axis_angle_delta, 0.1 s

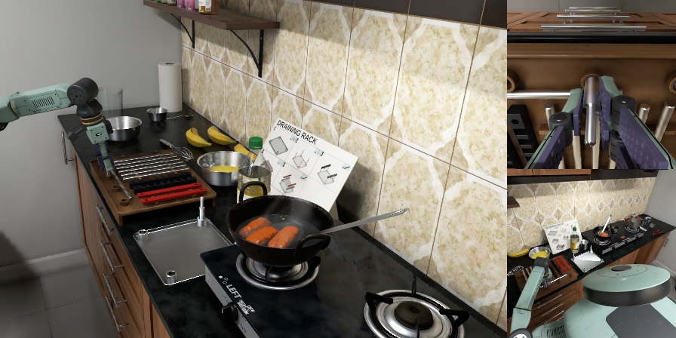R 619 138 90, 21 0 -98, -2 100 0, 14. Base. Camera 364 -1334 699, 43 81 -39, 89 -46 4

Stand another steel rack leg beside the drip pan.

position: 0.0 -0.1 2.8; rotation: 0.31 -0.95 0.11 0.1; gripper: 0.8
base: 0.0 0.0 0.0
